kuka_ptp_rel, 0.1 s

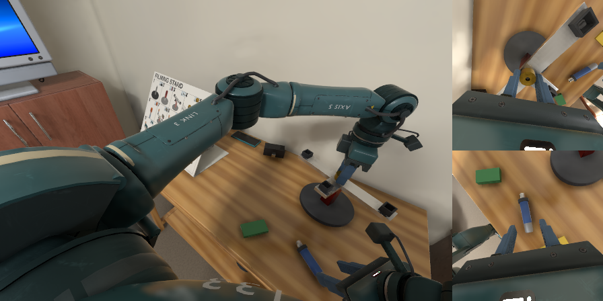R joints 64 46 -84 137 -128 68 31, 330 -45 64, 25 44 -86, 87 -49 1, 48. L joints 94 5 -95 58 -85 90 -29, 552 12 134, -1 3 -100, -99 -14 1, 31. Torso joints 354. Base. Head 39 39. Camera 96 54 493, 60 48 -63, 62 -78 0

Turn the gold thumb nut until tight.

L: PTP_REL {A1 -0.15, A2 0.14, A3 0.32, A4 0.19, A5 -0.30, A6 0.01, A7 -11.44}
L: GRIP(0.0)
